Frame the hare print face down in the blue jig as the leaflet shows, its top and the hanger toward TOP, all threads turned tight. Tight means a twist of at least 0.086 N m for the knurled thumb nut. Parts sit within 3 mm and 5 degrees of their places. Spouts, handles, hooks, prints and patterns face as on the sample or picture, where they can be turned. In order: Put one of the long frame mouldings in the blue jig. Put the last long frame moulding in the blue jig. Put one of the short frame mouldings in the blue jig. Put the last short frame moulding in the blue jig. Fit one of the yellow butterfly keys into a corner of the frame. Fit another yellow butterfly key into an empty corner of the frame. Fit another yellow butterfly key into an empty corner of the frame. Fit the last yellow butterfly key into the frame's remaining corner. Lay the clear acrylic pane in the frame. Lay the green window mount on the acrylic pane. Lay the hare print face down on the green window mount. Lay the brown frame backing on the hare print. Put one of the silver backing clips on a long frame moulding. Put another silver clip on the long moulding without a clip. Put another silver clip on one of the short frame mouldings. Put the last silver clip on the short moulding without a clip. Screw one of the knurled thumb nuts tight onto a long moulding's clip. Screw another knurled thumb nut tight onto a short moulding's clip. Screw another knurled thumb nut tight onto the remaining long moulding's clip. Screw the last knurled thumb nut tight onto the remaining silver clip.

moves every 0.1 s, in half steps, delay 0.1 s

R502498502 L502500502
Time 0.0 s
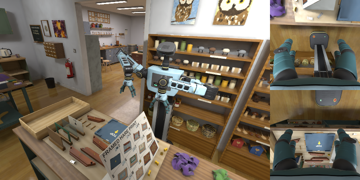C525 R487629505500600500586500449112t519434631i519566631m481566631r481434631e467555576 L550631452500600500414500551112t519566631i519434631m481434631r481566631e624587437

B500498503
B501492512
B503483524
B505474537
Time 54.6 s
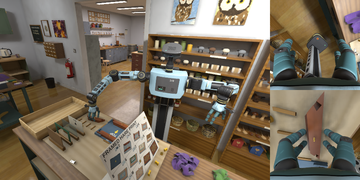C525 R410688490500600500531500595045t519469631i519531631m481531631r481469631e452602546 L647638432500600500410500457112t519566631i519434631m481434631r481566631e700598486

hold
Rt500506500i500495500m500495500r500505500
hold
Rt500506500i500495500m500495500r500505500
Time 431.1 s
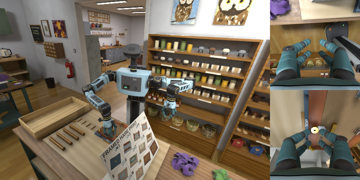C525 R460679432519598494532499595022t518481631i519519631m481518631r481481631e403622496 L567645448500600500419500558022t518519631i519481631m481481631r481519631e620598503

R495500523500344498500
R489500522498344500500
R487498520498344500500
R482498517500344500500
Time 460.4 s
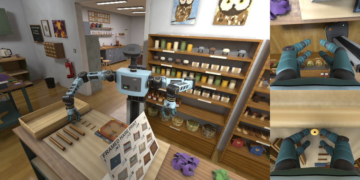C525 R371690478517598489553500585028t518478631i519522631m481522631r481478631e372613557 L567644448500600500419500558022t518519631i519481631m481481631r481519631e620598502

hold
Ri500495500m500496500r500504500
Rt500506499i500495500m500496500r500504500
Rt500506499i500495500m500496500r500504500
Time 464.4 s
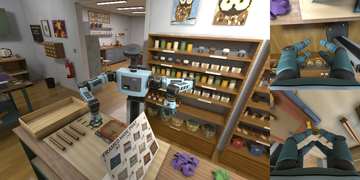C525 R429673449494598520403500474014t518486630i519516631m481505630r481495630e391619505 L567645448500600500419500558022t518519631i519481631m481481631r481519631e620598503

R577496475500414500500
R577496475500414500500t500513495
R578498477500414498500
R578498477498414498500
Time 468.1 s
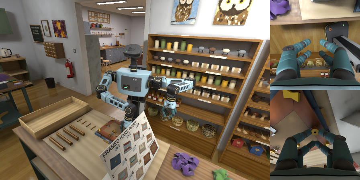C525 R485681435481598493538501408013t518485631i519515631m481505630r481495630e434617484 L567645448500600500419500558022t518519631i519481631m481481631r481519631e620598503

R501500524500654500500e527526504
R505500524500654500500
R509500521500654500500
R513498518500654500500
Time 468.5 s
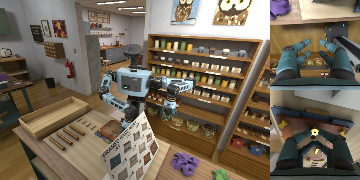C525 R485681438482598510454501411013t518485631i519515631m481505630r481495630e438620484 L567645447500600500419500558022t518519631i519481631m481481631r481519631e620598502

R516498514500654502500
R517498510500654500500
R519498506500654500500
R518500502500654500500
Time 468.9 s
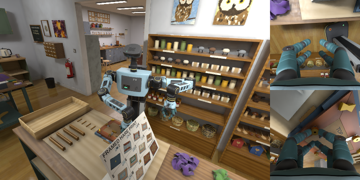C525 R488681441496598520403501478013t518485631i519515631m481505630r481495630e437624485 L567645447500600500419500558022t518519631i519481631m481481631r481519631e620598503

R518500498500654500500
R517498492500654500500e470534516
R515498488500654500500
R510498486500654500500
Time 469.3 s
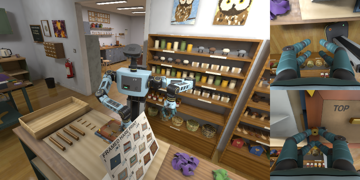C525 R491681440513598516420501560013t518485631i519515630m481505630r481495630e432628487 L567645448500600500419500558022t518519631i519481631m481481631r481519631e620598503

R506498483500654500500
R502498482500654498500
R498498482500654498500
R494498483500656498500e498526512
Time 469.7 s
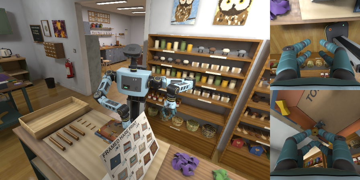C525 R493681437520598501494501600013t518485631i519515630m481505630r481495630e427633490 L567645448500600500418500558022t518519631i519481631m481481631r481519631e620598503

R490498485500656498500e508526511
R486498488500656500500e517524510
R483498490500654500500e525522507
R481498494500650500500
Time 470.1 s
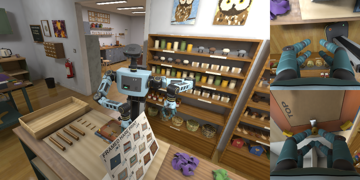C525 R492681433514598485573501568013t518485631i519515630m481505630r481495630e427637492 L567645448500600500418500558022t518519631i519481631m481481631r481519631e620598503

R482498498500632500500
R484498502500608500500
R488498504500568500500
R495498505498536500500
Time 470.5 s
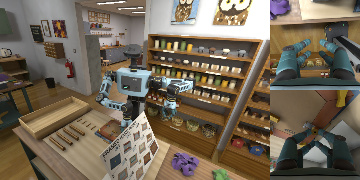C525 R489681432499598480600501498013t518485631i519515630m481505630r481495630e432640493 L567645448500600500418500558022t518519631i519481631m481481631r481519631e620598502

hold
hold
hold
hold
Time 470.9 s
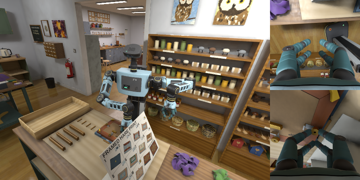C525 R488681432495598479598501482013t518485631i519515630m481505630r481495630e433640493 L567645447500600500419500558022t518519631i519481631m481481631r481519631e620598502

hold
R498498502
R497498505i500477489
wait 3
Rt500507497i500488495m500490495r500510495
Rt500499500i500499500m500499500r500499500
Rt500498500i500502500m500502500r500498500
Rt500496500i500504500m500504500r500496500
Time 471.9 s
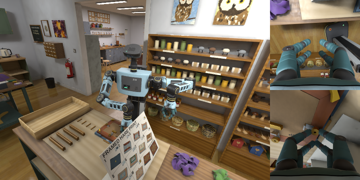C525 R488681432495598479598501482016t518484631i519516631m481506630r481493630e433641493 L567645448500600500418500558022t518519631i519481631m481481631r481519631e620598502

Rt500495500i500505500m500511500r500490500
Rt500497500i500505500
Rt501500500i500501500m500509501r500492501
Ri500498500
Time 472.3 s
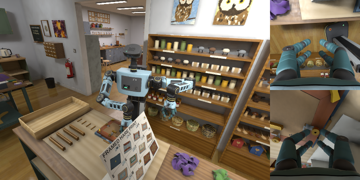C525 R488681433495598480598501482025t518480631i519522631m481515631r481485631e433641493 L567645448500600500419500558022t518519631i519481631m481481631r481519631e620598502

Rr500497500
hold
Rr500499500
R498498502
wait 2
R500494502500486500500
R504484501500460498500
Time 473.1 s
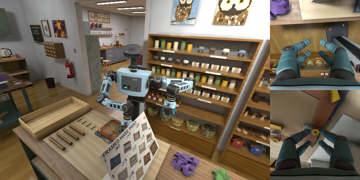C525 R488681433495598480598501482022t519481631i519519631m481518631r481481631e433640493 L567645448500600500419500558022t518519631i519481631m481481631r481519631e620598502

R508482501500424498500
R512486502500390500500
R515492508500364500500
R516496512500352500500
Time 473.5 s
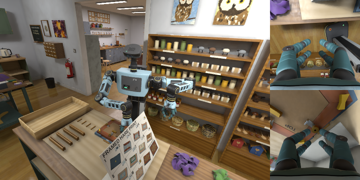C525 R490679432505598480597501525022t519481631i519519631m481519631r481481631e430639492 L567645448500600500419500558022t518519631i519481631m481481631r481519631e620598502

R516498516500346500500
R513498518500346500500
R509498521500346500500
R503498522500346498500e511478488
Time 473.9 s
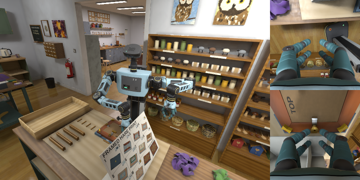C525 R493679435518598491544500590022t519481631i519519631m481519631r481481631e426635491 L567645448500600500419500558022t518519631i519481631m481481631r481519631e620598503

R499498522500346498500e520478487
R495498523500346498500e526478486
R489498522500346500500
R487498520500344500500
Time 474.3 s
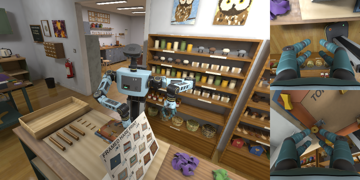C525 R493679439519598508459500591022t519481631i519519631m481519631r481481631e428631489 L567645448500600500419500558022t518519631i519481631m481481631r481519631e620598503

R482498515500344500500
R482498513500344500500
R479500507500346500500
R478498505500346500500
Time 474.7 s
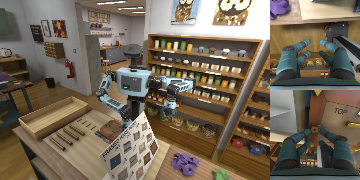C525 R490679441506598520404500527022t519481631i519519631m481519631r481481631e433626486 L567645447500600500418500558022t518519631i519481631m481481631r481519631e620598503

R478498499500346500500
R479498495500346500500
R481498491500346500500
R484498486500346500500
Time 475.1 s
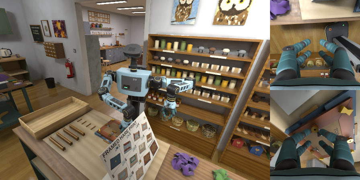C525 R486679440488598517417500444022t519481631i519519631m481519631r481481631e438621485 L567645448500600500419500558022t518519631i519481631m481481631r481519631e620598503

R488498485500346500500e490488499
R492498483500346500500
R498500482500346500500
R502502482500346500500
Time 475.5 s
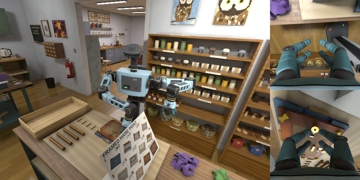C525 R484679437479598502490500400022t519481631i519519631m481519631r481481631e436618484 L567645448500600500419500558022t518519631i519481631m481481631r481519631e620598503

R506506485500358500500
R507508489500378500500
R505506495500412500500
R502502498500450500500
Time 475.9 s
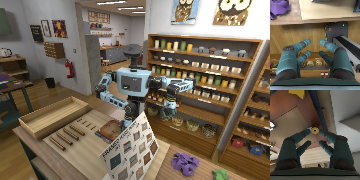C525 R485680434484598487563500422022t519481631i519519631m481519631r481481631e432616484 L567645448500600500419500558022t518519631i519481631m481481631r481519631e620598503

R500500502
hold
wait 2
R500504502t500502499i500496499m500496499r500504499
R500506502500504498500t500510496i500484494m500484494r500516494
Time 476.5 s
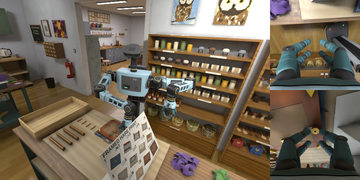C525 R486680434486598485574500432022t519481631i519519631m481519631r481481631e430615484 L567645448500600500418500558022t518519631i519481631m481481631r481519631e620598503

R499506504500526498500t500503499i500494498m500494498r500505498
R493504507500556500500t500510497i500484494m500485494r500514495
R492502513500594500500t500516494i500475488m500481490r500518491
R490502517500624500500t500519491i500472484m500478487r500522487e534520499
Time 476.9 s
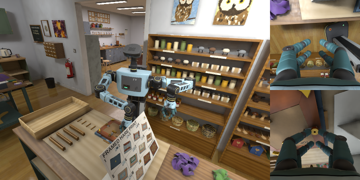C525 R486681434485598487565500424015t519484630i519515630m481508628r481491628e431616484 L567644448500600500419500558022t518519631i519481631m481481631r481519631e620598503

R493502521500644500500t500518492i500472486m500482490r500518490
R497502523500652500500t500516493i500475488m500485492r500515492
R501502524500656500500t500515494i500476489m500487493r500514493
R507500523500656500500t500514495i500478490m500488494r500513494
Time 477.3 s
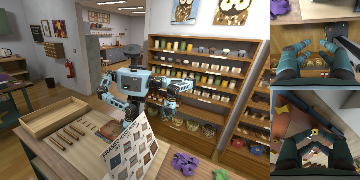C525 R484681437480598501497500400013t519485629i519515630m481505627r481494627e436619484 L567645448500600500419500558022t518519631i519481631m481481631r481519631e620598502

R511500521500656500500t500513495m500489494r500512494
R515500518500656502500i500479491m500490495r500511495
R516502514500656502500t500512496i500480492r500510495
R517502510502656500500i500481492m500491495r500509495e489530510
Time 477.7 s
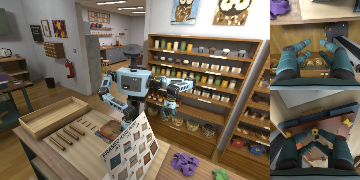C525 R486681440488598516421500438014t519485630i519515630m481505627r481494627e438622485 L567645448500600500419500558022t518519631i519481631m481481631r481519631e620598502

R519502506502656500500t500511496i500482492m500492496r500509496
R518502502500656500500t500510496i500482493r500508496
R518502498500656500500i500483494m500493497r500507497
R517502494500656500500t500509497i500484494m500494497r500506497
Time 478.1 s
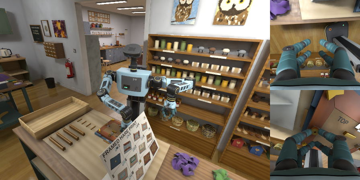C525 R490681441504598520402500521014t519485630i519515630m481505627r481494628e435626486 L567645448500600500419500558022t518519631i519481631m481481631r481519631e620598503

R515502490500656498500
R512502486502656498500i500485494m500494497e472534518
R506502483500656498500m500495497r500506497e476536519
R504502481500656498500
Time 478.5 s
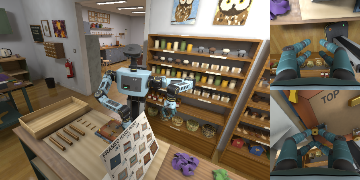C525 R493681439517598509453500588014t519485630i519515630m481505627r481493628e430630488 L567645448500600500419500558022t518519631i519481631m481481631r481519631e620598503

R498502482500656498500t500509497i500486495m500495498r500505498
R494502483500654498500
R490502483500654498500
R486502486500656498500
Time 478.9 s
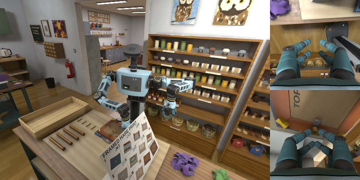C525 R493681435519598495527500596014t519485630i519515630m481506627r481493628e427635491 L567644448500600500419500558022t518519631i519481631m481481631r481519631e620598503

R483502490500656498500
R481502493498652500500e532526510
R482502498498634500500e535522507
R486502502498610500500
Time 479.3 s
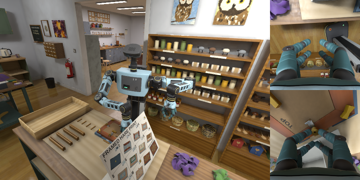C525 R490681433507598481595500531014t519485630i519515630m481506628r481493628e429639493 L567645448500600500418500558022t518519631i519481631m481481631r481519631e620598502

R490502503498570500500t500508497i500487495m500496498r500504498
R494502503
hold
R498502502500504500500
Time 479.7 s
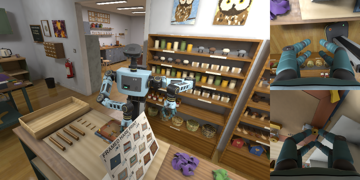C525 R488681432497598480599500483014t519485630i519515630m481506628r481493628e433641493 L567645448500600500419500558022t518519631i519481631m481481631r481519631e620598502

Ri499487495
hold
R498498502
hold
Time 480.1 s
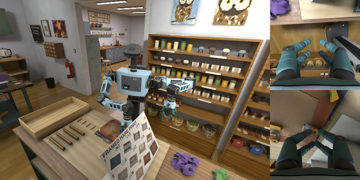C525 R488681432496598480598500481014t519485630i519515630m481506628r481493628e434641493 L567645448500600500419500558022t518519631i519481631m481481631r481519631e620598502

hold
R498500502
Rt500507497i499488495
Rt500503499i500495498m500498499r500502499
R498502502t500499500i500501500m500501500r500499500
Rt500497500i500503500m500503500r500497500
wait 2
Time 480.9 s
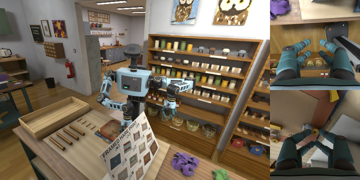C525 R488681432496598480598500482018t519483630i519517631m481507628r481492628e433641493 L567645448500600500419500558022t518519631i519481631m481481631r481519631e620598503

Rt500501500
Rt500500501m500507502r500494502
Rm500508503r500493503
Rm500508503r500493503
Rt500499500m500506501r500495501
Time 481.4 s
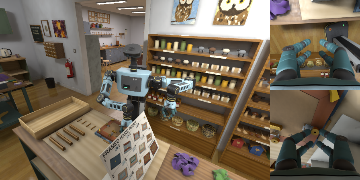C525 R488682432496598480598500482020t519482631i519518630m481513629r481487629e433641493 L567645448500600500419500558022t518519631i519481631m481481631r481519631e620598503

R502494502498480500500i500501501m500504501r500497501
R506486501498454500500
R510484503500416500500r500499500
R513488504500384500500r500499500
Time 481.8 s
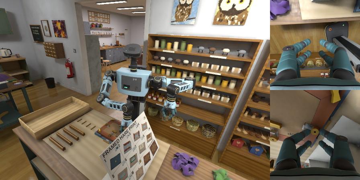C525 R489681432498598479600500491022t519481631i519519631m481518631r481482631e433640493 L567645448500600500419500558022t518519631i519481631m481481631r481519631e620598503

R515494508500360500500
R516496512500350498500
R514498516500346498500
R511498519500346498500
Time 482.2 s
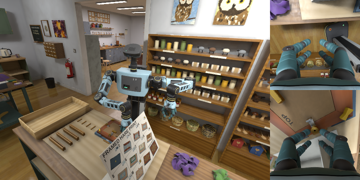C525 R491680433511598483582500558023t519481631i519519631m481519631r481481631e428637492 L567645448500600500419500558022t518519631i519481631m481481631r481519631e620598503

R507498521500346500500
R503498522500346500500e514476486
R499498522500346500500e522476485
R493498523500346498500e528476484
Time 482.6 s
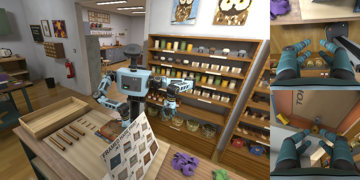C525 R493680436520598499508500600023t519481631i519519631m481519631r481481631e427633490 L567645448500600500419500558022t518519631i519481631m481481631r481519631e620598503

R489498522500346498500e532472484
R484498518500346498500e536470483
R482498515500344500500
R479498511498344500500
